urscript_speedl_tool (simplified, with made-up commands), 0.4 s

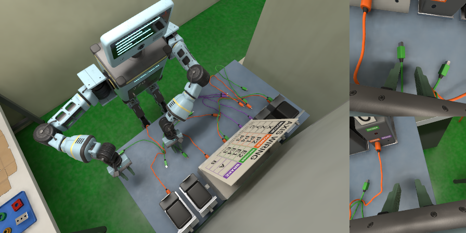R -311 1041 160, 32 87 -38, -76 0 -65, 31. L -57 1139 328, 25 89 -39, -85 0 -53, 31. Base. Camera 1198, -6 90 43, 100 7 0

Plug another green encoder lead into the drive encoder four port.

right: speedl(in_tool([0.000, 0.000, 0.000, 0.00, 0.00, 0.00]), a=5)
right: rq_move(182)
left: speedl(in_tool([0.030, -0.021, 0.007, 0.14, 0.06, -0.25]), a=5)
left: rq_move(182)
set_base([0.000, 0.000, 0.000])
